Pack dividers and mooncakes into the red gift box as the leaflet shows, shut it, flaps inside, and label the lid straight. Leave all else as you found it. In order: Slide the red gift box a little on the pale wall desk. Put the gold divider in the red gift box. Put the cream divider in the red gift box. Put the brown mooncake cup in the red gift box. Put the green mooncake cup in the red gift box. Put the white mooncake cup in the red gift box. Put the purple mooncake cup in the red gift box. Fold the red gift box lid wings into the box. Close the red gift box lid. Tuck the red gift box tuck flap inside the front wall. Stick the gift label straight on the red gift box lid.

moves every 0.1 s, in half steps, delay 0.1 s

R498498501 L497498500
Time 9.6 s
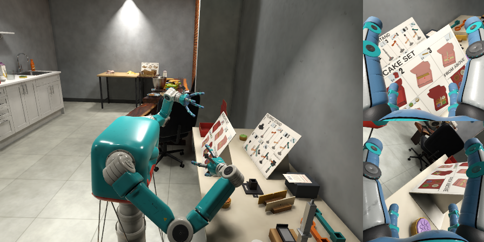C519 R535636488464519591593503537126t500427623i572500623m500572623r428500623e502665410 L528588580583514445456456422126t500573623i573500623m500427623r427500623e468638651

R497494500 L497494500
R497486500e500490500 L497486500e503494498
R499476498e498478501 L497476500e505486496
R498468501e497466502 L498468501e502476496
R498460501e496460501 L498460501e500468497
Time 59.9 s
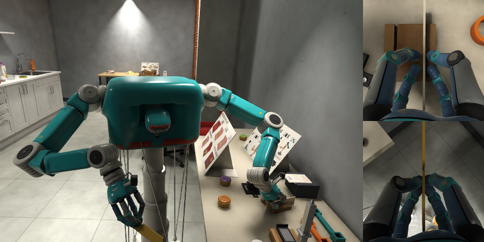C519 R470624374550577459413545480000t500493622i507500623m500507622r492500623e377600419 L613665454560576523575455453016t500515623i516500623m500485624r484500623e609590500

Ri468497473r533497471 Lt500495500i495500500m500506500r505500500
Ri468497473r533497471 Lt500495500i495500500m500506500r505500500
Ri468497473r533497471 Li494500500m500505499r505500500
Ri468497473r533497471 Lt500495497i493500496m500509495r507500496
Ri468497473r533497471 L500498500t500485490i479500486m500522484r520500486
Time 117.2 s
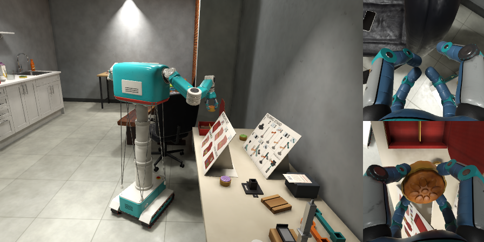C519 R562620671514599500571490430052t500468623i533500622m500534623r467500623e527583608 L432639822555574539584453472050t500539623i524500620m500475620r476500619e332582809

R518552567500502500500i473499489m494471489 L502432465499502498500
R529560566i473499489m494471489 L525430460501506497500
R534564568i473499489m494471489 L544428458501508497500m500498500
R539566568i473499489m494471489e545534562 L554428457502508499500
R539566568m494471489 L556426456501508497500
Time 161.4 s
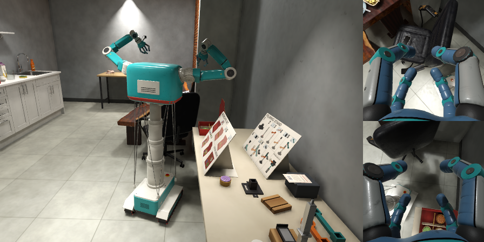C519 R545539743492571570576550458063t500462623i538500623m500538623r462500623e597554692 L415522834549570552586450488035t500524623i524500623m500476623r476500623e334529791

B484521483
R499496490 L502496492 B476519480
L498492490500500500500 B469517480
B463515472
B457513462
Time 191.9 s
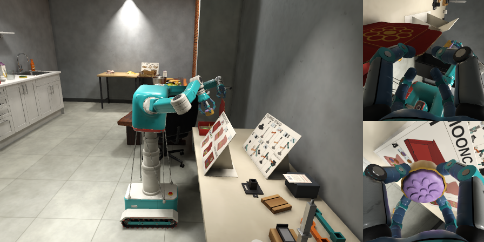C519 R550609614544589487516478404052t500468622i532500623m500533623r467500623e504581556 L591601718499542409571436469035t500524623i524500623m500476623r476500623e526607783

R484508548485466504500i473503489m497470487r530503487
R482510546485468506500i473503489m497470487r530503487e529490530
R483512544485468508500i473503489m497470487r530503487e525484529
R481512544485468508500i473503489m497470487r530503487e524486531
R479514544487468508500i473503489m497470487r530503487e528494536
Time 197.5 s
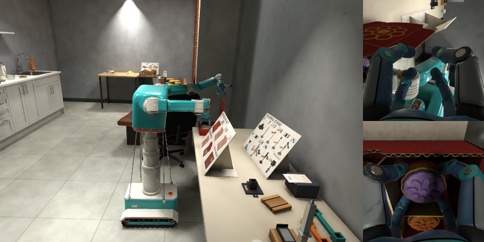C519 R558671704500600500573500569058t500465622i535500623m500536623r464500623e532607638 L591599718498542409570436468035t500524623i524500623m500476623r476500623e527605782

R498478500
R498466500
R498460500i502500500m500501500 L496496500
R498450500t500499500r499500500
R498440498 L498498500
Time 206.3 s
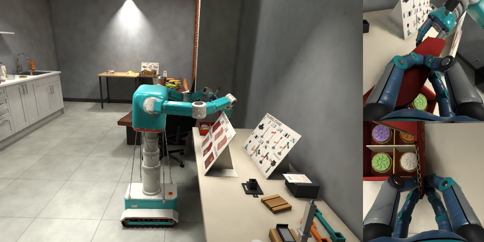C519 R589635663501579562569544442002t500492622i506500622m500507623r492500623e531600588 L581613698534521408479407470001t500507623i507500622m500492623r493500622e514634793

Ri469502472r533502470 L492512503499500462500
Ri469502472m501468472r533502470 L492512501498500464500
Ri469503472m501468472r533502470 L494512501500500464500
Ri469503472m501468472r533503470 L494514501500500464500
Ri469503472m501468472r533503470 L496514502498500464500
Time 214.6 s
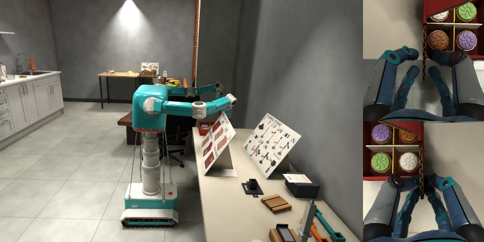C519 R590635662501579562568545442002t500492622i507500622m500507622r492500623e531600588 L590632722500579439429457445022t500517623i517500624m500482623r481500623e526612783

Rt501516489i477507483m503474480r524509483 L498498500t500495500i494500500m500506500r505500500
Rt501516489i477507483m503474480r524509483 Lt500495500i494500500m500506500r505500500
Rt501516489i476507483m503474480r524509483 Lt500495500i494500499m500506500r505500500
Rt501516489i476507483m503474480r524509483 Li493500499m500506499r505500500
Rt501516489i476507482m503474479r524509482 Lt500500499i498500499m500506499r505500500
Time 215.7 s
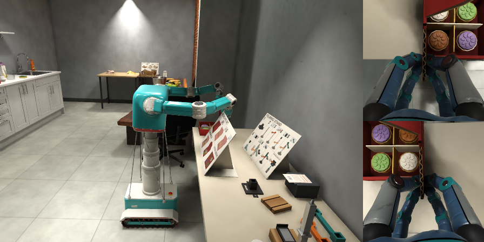C519 R590635662501579562568545442002t500492622i507500623m500507622r492500623e531600588 L590632722500579439429457445001t500508623i507500623m500493623r492500622e526612783

Rt501516489i476507482m503473479r523509483 Lt500476482m500533470
Rt501516489i476507482m503473479r523509483 Li466500469
Rt501516489i476507482m503473479r523509483
R498496500500502500500t501516489i476507482m503474479r523509483
R496496502500516500500t501516489i476507482m503474479r523509483 L492496501500486500500
R494496501500530500500t501516489i476507482m503474479r523509483 L488496499500470500500
R492494503500536500500t501516489i476507482m503474480r523509483 L484494498498464500500
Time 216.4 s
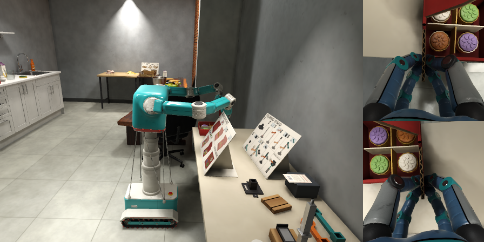C519 R590635663508579561561545435002t500492622i506500623m500507622r492500623e529599585 L589632722507579439435457437001t500507622i507500623m500493623r492500622e524613787

R490494503500536500500t501518487i473507479m503472478r526508480 L484494496498466500500
R489496505500536500500t501520484i470506475m503470475r529508476e489472476 L485494494498466500500
R487496505500536500500t501522483i468506472m503469473r531507473e490472483 L485496492498464500500
R485494506500536500500t501522483i468506472m503468473r531507473e491474489 L485496492498464500500e485508520
R487496507500536500500t501522483i469506473m503468473r531507473e493474493 L487494490500464500500
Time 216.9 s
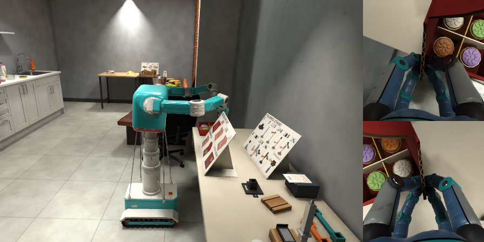C519 R587635663527579554536544418002t500492621i506500622m500507623r492500622e526593579 L586632721527578444459457420001t500507622i506500623m500493623r492500622e519615795

R489498509500536500500t501522483i471507475m503468472r531508473 L487496490500464500500
R489496511500536500500t501522483i471507475m503468472r531508473 L487494488498464498500
R487494510500538500500t501522483i471507475m503468472r531508473 L488494486498464500500
R489496511500536500500t501521483i471507475m503468472r531508473 L488494486500464500500
R490496513500536500500t501521483i471507475m503468472r531508473 L490496485500464500500
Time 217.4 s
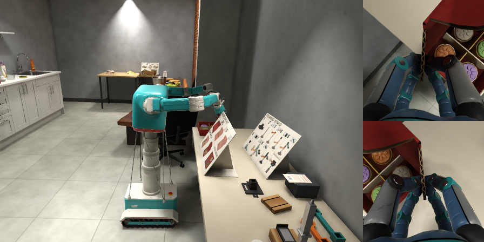C519 R585635664542580543510543410001t500492621i506500622m500507623r492500622e525587580 L584632720543579455486457411001t500507622i507500623m500493623r492500622e518615797

R490496513500536500500t501521483i471507475m503468472r531508473 L490496485498464500500
R492496515500536500500t501521484i471507475m503468472r531508473 L490494485498464500500
R492496515500536500500t501521484i471507475m503468472r531508473 L490494485500464498500t500477483m501534469r531500473
R492496515500538500500t501521484i471507475m503468472r531508473 L492494483500464498500
R494496515500536498500t501521484i471507475m503468472r531508473 L492494481500464500500
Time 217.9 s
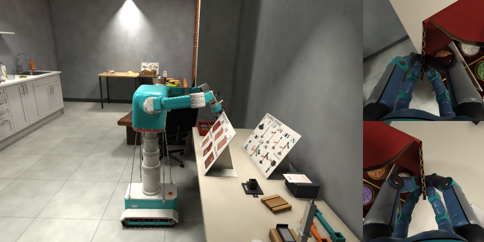C519 R584635667555580524476543413001t500493621i506500622m500507623r492500622e528583588 L583632718557578474520456412001t500507622i507500623m500493623r492500622e520614794

R496496516500536498500t501521484i471507475m503468472r531508473e511486542 L494494481500466500500
R494496515500536500500t501521484i471507475m503468472r531508473 L494496481500466500500
R496496518500536500500t501521484i471507475m503468472r531508473 L494496481498464500500
R496496516500534500500t501521484i471508475m503468472r531508473 L496494481500466500500
R497496512498524500500t501520484i471508475m503468472r531509473 L496494483500476500500
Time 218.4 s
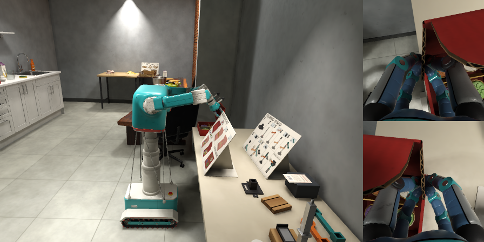C519 R583635669560580505448543426001t500493621i506500623m500507623r492500622e531581599 L582632716562578494549456424001t500507622i507500623m500493623r492500622e525612784

Rt501520484i471508475m503468472r531509473 L497494488500488498500t501477483i466500468m501534469
R498496502500490498500t501520485i471508475m503468472r531509473 L497496496500508498500t501477483m501534469
R498496496502472498500t501520485i471508475m503468472r531509473 L498494502500528500500t501477483m501534469
R501496494502462500500t501520485i471508475m503468472r531509473 L499494506500538500500m501534469
R501496494500462500500t501520485i471508475m503468472r531509473 L501494506500538500500m501534469
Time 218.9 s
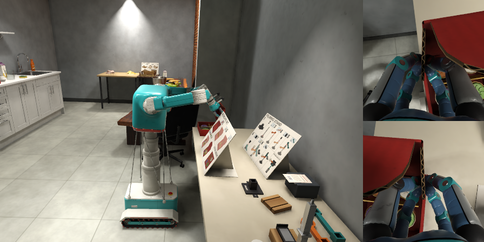C519 R583635669559580509454543422001t500493621i507500623m500507623r492500622e530581597 L582632716561578491544456421001t500507622i507500623m500493623r492500622e525612785

R501496494500462500500t501520485i471508475m503468472r531509474 L501494506500538500500t501478484m502534469r531499473
R501496492500462500500t501520485i471508475m503468472r531509474 L501494506500540498500t501478484m502534469r531499473
R503496492502460498500t501520485i471508475m503468472r531509474 L503494506498540498500t501478484m502534469r531499473
R503496494502460498500t501520485i471508475m503468471r531509473 L503494508498538500500t501478484i465499468m502534469r531499473
R505496495500462500500t501520485i471508475m503468471r531509473 L505494507500538500500t501478484i465499468m502534469r531499473
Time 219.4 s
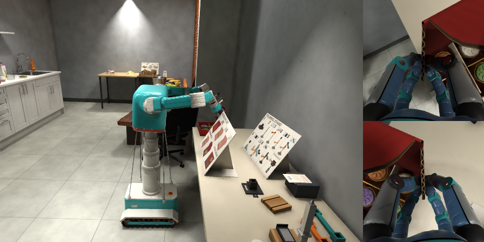C519 R584635666553580529483543412001t500493621i507500623m500507623r492500622e527583586 L583632718555578470515456411001t500507622i507500623m500493623r492500622e520613794

R505496495500464500500t501520486i471508476m503468472r531509474 L505494507500536498500t501478484i465499468m502534469r531499473
R502496498500476500500t501520486i471508476m503468472r531509474 L504494502500524498500t501478484i465499468m502534469r531499473
Rt501520486i471509476m503468472r530510474 Lt501478484i465499468m502534469r531499473
Rt501520485i471509475m503468471r530510473 Lt501478484i465499468m502534469r531499473
Rt501520485i471509475m503468472r530510474 Lt501478484i465499468m502534469r531499473
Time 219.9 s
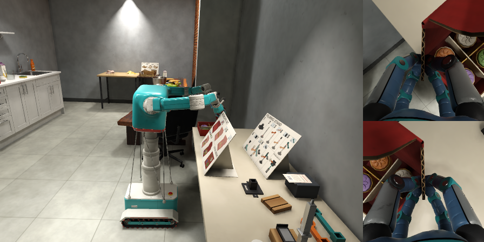C519 R585635665546580539501543410001t500492621i507500623m500507623r492500622e526586582 L584632719548578460497456410001t500507622i507500623m500493623r492500622e518614797

Rt501515489i475505481m502474480r526506480 Lt501483489i472499478m502528478r525499481
R498496502t500505497i491503495m501490495r509503495 L498494498t500494497i489500494m501511494r509500495
R496494502t500499500i501500500m500501500r499500500 Lt500501500i501500500m500499500r499500500
Rt500498500i502500500m500502500r498500500 L498492500t500502500i502500500m500498500r498500500
Rt500497500i503500500m500503500r497500500 Lt500503499i503500499m500497499r497500499
Rt500496499i503500499m500504499r496500499 L498494500t500504499i503500499m500497499r496500499
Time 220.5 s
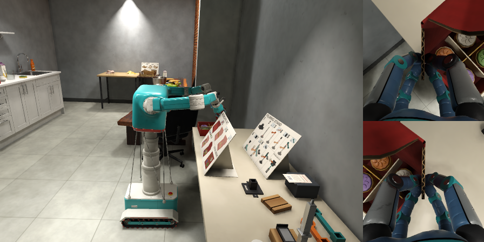C519 R585634665546580539501543410007t500489622i510500623m500510623r489500623e526585582 L584632719548578460496456410007t500510623i510500624m500490623r489500622e518613797

R498496498t500486500i515500499m500515499r486500499 Lt500513500i514500499m500487499r487500500
R493494489500498500500t500478501i526500498m500524499r479500500e493494489 L489496509t500524500i524500499m500477499r479500501
R487492476500496500500t500478502i527500500m500524501r477500501e487492478 L481494520500496500500t500523500i525500500m500475500r477500501
R484490470500494500500t500486501i517500501m500516501e482494470 L477490525500494500500m500483501
R484490468500494500500 L477490525500494500500t500506500i509500500
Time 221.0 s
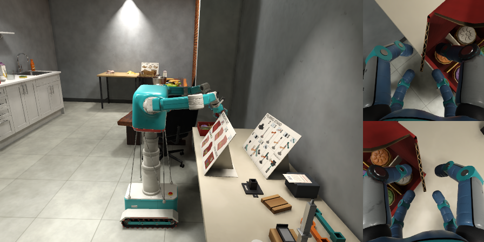C519 R583634662545580540503543410052t500467623i533500622m500532623r469500623e524584579 L581631722549578461498456410052t500534623i531500623m500469623r469500623e517613799

R488488462500498504500 L480490530502494504500i503500500
R491488457499502508500 L483488538501494508500
R499488456499506510500 L491486543501494510500
R509488461498508514500 L499488544501492512500
R528490471498510516500 L520490537500490516500
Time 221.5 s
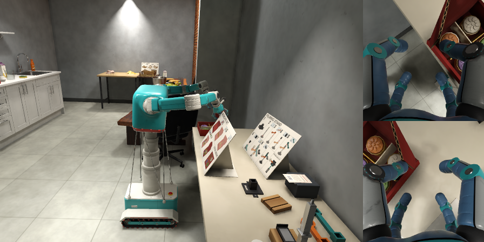C519 R582631650539583539498543410059t500463623i537500623m500536623r463500623e519583571 L578628733545582464507457410060t500537623i537500623m500464623r463500623e512610806

R545494481498512518500 L537492527500490518500
R554496490498512518500 L548496518502490520500
R551496496496510518500 L551496512502490520500
R537500507496508514500 L544500501502490518500
R524506519499508512500 L533504490502490514500
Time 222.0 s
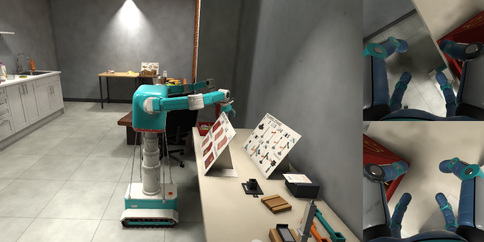C519 R594631647529589534483539410060t500463623i537500623m500536623r463500623e524584579 L588628738534589468522460411060t500537623i537500623m500464623r463500623e517607800

R511504526 L519504480501492510500
R501500526500502502500 L507502477
R495498524 L499500476
R493496523 L495498475
R491496523 L495496475500500500500
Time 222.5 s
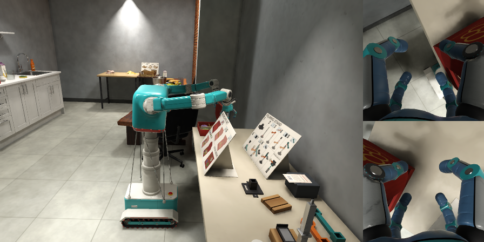C519 R596632654526591533479538410060t500463623i537500623m500536623r463500623e528585587 L592629732529591470528462412060t500537623i537500623m500464623r463500623e522606791

R489498523 L493496475
R486498518 L488498478
R482498518 L484498480
R480498518 L482498482
R480500518 L482500480r500500501
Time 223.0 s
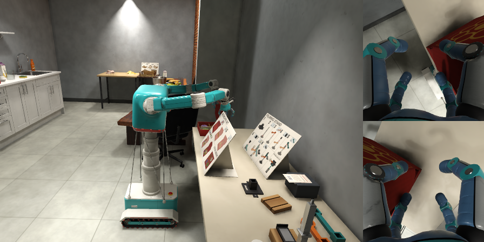C519 R592632660526591533479538410060t500463623i537500623m500536623r464500623e529584589 L589629726529591470528462412060t500537623i537500623m500464623r464500623e524606789

R480500518 L484500480
R480502518 L484500480r500500501
R478502517r499500500 L482502480
R478504515e498488502 L480504481
R476504513e498492500 L480504483
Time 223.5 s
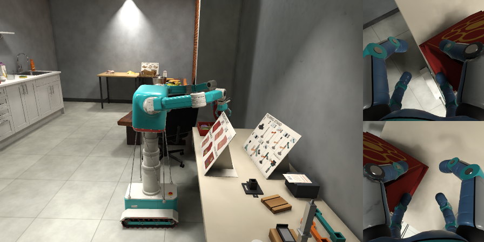C519 R587634664526591533479538410060t500463623i537500623m500536623r464500623e528583590 L585631721529591470528462412060t500537623i537500623m500464623r463500624e524607789

R476506511 L481504488
Rt500500501 L487502492
R494500503 Lr499500500
Rr496500501 L498498498
L498498498r499500499
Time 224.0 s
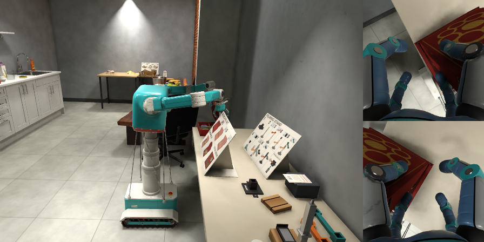C519 R584635665526591533479538410060t500463624i537500623m500536623r466500623e528583589 L582632720529591470528462412060t500537623i537500623m500464623r464500623e523608789

R496498502r495500501 L496498498498500500500r499500499
R490504501502502498500 L488502499496500500500
R482508500504502498500t500500499r494500501 L480506498496498498500r498500500
R476512499506502499500r494500501 L476510499494498497500
R474514499506500497500 L476512499494498497500r496500501
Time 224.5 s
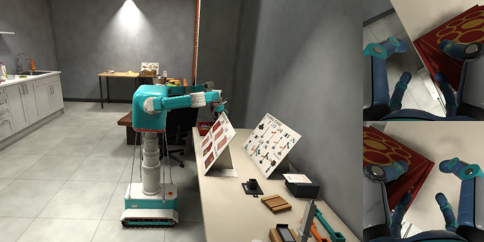C519 R581637665528590535479541411060t500463623i537500623m500536623r464500623e527583586 L579634719530590468528459413060t500537623i537500623m500464623r466500622e522610792

R472516497506500497500r494500501 L474516499494498497500
R470520496506502497500 L470520498492498497500r495500501
R470524496508502497500 L470524500493498495500
R472526497508502497500 L472526501493498495500r494500502
R474528495508502497500 L473526503492498497500
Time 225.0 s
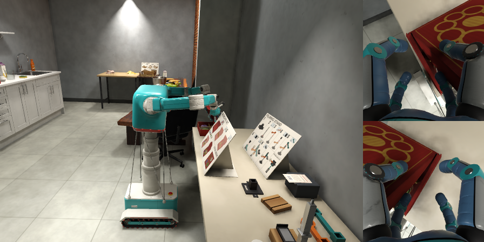C519 R574643664531586540479547414060t500463623i537500623m500536623r463500623e525586579 L572640720534586463528453416060t500537623i537500623m500464623r464500623e517616799

R476530495508502497500 L475528503492500497500
R478530495506502497500 L477530503492500497500
R480532496506502497500r497500500 L479530504492498497500
R483532494508502499500 L481530504492498497500r497500500
R485534492508502499500 L483532506492498497500
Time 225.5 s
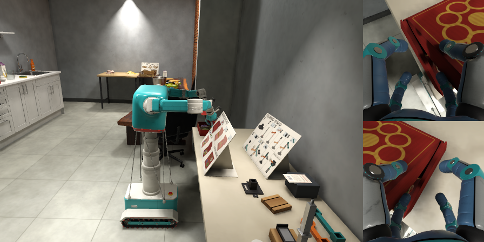C519 R569652663534582546479554419061t500462623i537500623m500536623r462500623e523592574 L567649721537582457527446420060t500537623i537500623m500464623r462500624e511623804

R489534493506500497500t500502501r498500500e495522487 L485534504492498497500
R490532497506500497500t500503500i496500499m500495499r504500499e495518487 L488532503492498497500t500499501
R494520497t500507499i490500498m500490498r511500498 L494520503r501500500
Rt500502500i501500500m500501500r502500500 Lt500497500i496500500m500505499r505500499
R500500498t500502500i503500501 Lt500498500i500500501m500499500r503500500
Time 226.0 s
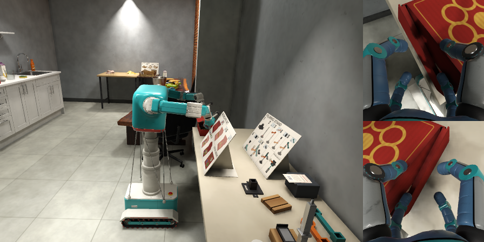C519 R567658662535579550480558421055t500463623i532500622m500531622r467500622e522596572 L565655721539579453527442423060t500538624i536500623m500464623r462500624e506627807

Lm500499500
Lt500499499i502500500
hold
Rt500503499 Lt500498499
L500500500
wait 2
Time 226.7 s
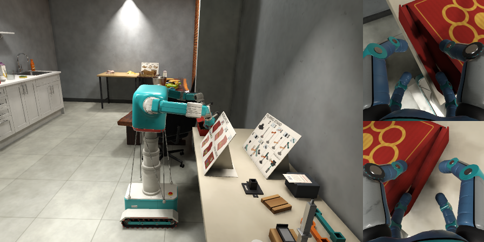C519 R567658662535579550480558421061t500462623i536500623m500536623r463500623e522596572 L566656721539580453527442423060t500537623i537500623m500464623r463500624e507627807

Rt500504500 L498498500
Lt500498500
R502496498494496497500t500502500i502500500m500502500r498500500 L502492500506504497500t500500501i502500500m500498500r498500499
R506494501487488492500 L510480501517514492500
R508494503481480490500 L514472502523520491500t500501500
R507492505479478487500 L516468502526522489500r499500500
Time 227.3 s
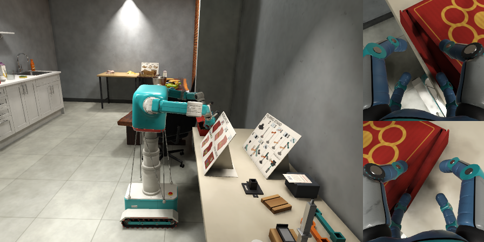C519 R568658662535581546489553416061t500463623i538500623m500538623r462500623e523594574 L567653722539582459518449416061t500537624i538500623m500462623r462500623e510623805

R507492505479478487500 L514466502523520491500
R507492507479478487500t500499500 L512464501519516492500t500501500
R507492507479478487500 L506460499513510495500
R505492507479478487500 L500456496506500499500
R503492504483484490500t500499500 L491460489498490504500
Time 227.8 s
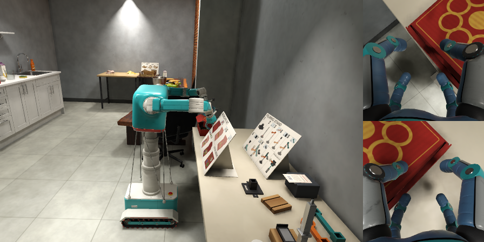C519 R571656663536585538513536407061t500463623i538500623m500538623r462500623e525590579 L570643722539586467505462408063t500538623i538500623m500462623r461500623e515615801

R500496502493492495500t500498500 L482470480491482511500
L477478473488476515500
L476480469488472517500
Rt500498501 L474482469488472517500
L474482469486472514500
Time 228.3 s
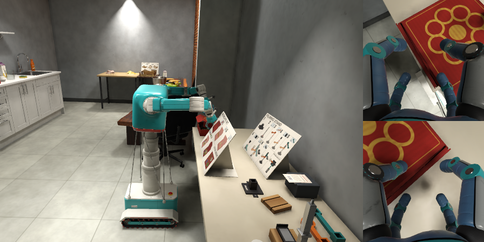C519 R571656663537586536517533407062t500462623i538500623m500538623r462500623e526589580 L565638716536587466528456415063t500538623i539500623m500462623r461500623e518614798

Rt500498501 L476482469486472514500
L476482469486472516500
Rt500498500 L474484469488474517500
L472486468490476513500
L468490464493482509500
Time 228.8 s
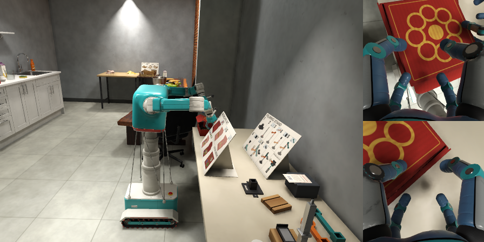C519 R571656663537586537516533407064t500461623i538500623m500538623r462500623e526589580 L558634706532588464556452433063t500538623i539500623m500462623r461500623e522613791

L465496455495490505500
L462502451498496504500
L460504451
L458504451
L458504451
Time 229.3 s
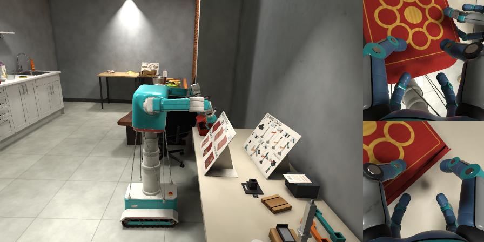C519 R571656663537586536516533407064t500461623i538500623m500538623r462500623e526589580 L548635693531588464561452437063t500538623i539500623m500462623r461500623e526614781

L466504462
Rt500500501 L484500482
Rt500501500 L495498495
hold
hold
L502508498t500498500i497500500m500503500r503500500
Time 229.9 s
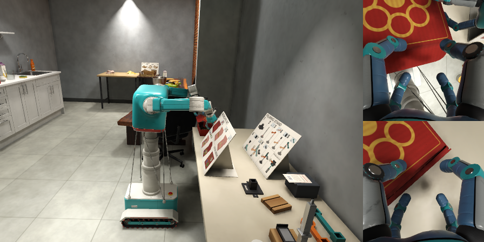C519 R571656663537586537516533407064t500461623i538500623m500538623r462500623e526589580 L543636688531588464561452436063t500538623i539500623m500462623r461500623e528614776

L505518495t500493499i491500499m500509499r509500499
Rt500501500 L507522493t500498500i497500500m500503500r503500500
L505522493t500501500i501500500m500499500r499500500
L503520494500498498500
L500518496500498496500r498500500
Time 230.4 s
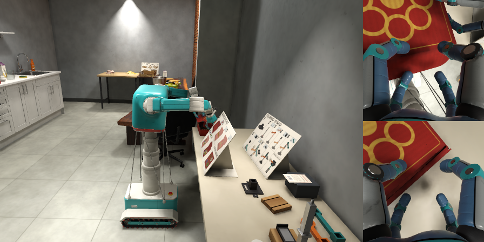C519 R571656664537586537516533407064t500461623i538500623m500538623r462500623e526589580 L545641687531588464561452437057t500536623i535500623m500466623r465500623e528618775

Rt500501500 L498518498501500492500m500497500
L494516497499500488500
hold
R500496500 Lm500498501
hold
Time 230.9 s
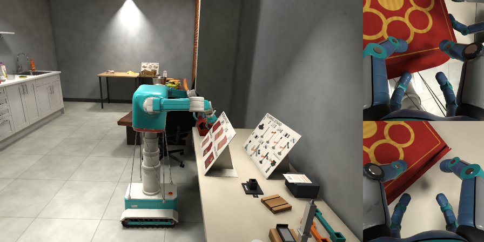C519 R571656663537586536517532407063t500462623i538500623m500538623r462500623e526589580 L545645686537586464558449437060t500537623i537500623m500464623r464500623e527620775

hold
R504484502t500496500i504500500m500504500r496500500
R512472503t500487500i513500500m500513500r488500500
R513466506498498500500t500482500i518500500m500518500r482500500
R515468510496494498500
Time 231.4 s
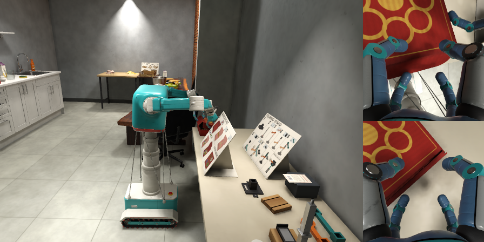C519 R573652664536586536517532407084t500451624i548500624m500548623r452500624e526587581 L545645686537586464558449437060t500537623i537500623m500463623r464500623e527620775

R528472521491488495500
R540478535485480492500
R547480542481474492500
R547482544479472491500
R547484544477474489500
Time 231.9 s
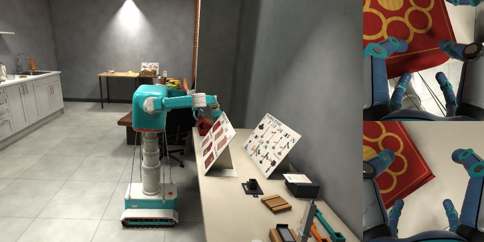C519 R584646673535588531536517409099t500444623i556500623m500556623r444500623e531585595 L545645686537586464558449437061t500537623i537500623m500463623r464500623e527620775

R549484546477474489500
R549482544479472489500
R549482544479472489500
R549482544479472489500
R549482546477472487500 Lm500500501
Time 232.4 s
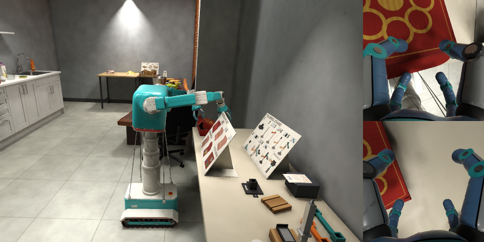C519 R598643685536591522560495420099t500443623i556500623m500556623r444500623e534587617 L545645686537586464558449437061t500537623i537500623m500463623r464500623e527620775

R547484544479474487500 Lm500500501
R543490542481476490500 Lm500501500
R529508530485482492500 Lm500500499
R510528517491488495500
R497546506 L498498500
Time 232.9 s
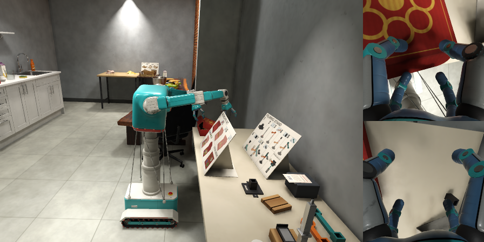C519 R607644694539591515573479435099t500443623i556500623m500556623r444500623e531593639 L545645686537586464558449437060t500537623i537500623m500463623r464500623e527620775

R490554499498498498500
R490536499
hold
hold
hold
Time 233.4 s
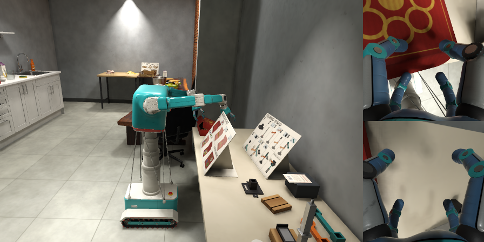C519 R606652694540591515574478436099t500443623i556500623m500556623r444500623e532596637 L545645686537586464558449437060t500537623i537500623m500463623r464500623e527620775

hold
R496512500 Lm500500501
R494526499
R492534499
R490532501
R490526499
